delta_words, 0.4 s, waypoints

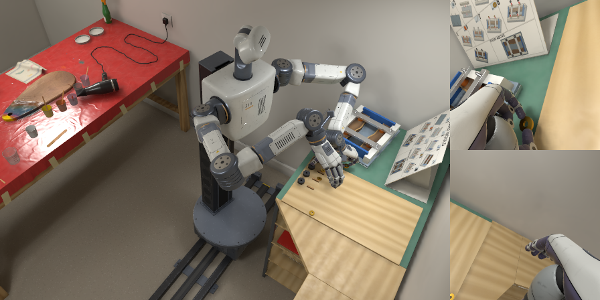R 368 1074 869, 0 100 0, 68 0 -73, 96, tips 15 -12 123, 21 106 124, 4 106 125, -13 107 122, -28 104 102. L 587 1418 1183, 0 100 0, -99 0 -17, 9, tips 18 -30 107, 18 -63 108, 6 -44 63, -10 -42 57, -22 -42 51. Base. Camera 2296, 1 74 67, 100 -1 0

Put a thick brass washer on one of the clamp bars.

R right 0 L right 29 up 38 away 23 close 9t500497498i501507497m500500500r501501501l500500500 B500500500
